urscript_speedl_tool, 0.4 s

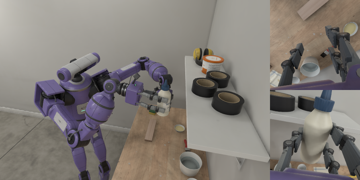R 127 428 644, 94 14 -30, -30 0 -95, 53. L 206 759 1019, 0 100 0, 62 0 79, 60. Camera 1064, 0 50 87, 100 0 0

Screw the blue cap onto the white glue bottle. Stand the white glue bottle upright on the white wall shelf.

speedl(in_tool([0.196, 0.074, 0.025, -0.19, 0.00, 0.03]), a=5) # right
rq_move(166) # right
speedl(in_tool([0.000, 0.000, 0.000, 0.00, 0.00, 0.00]), a=5) # left
rq_move(135) # left
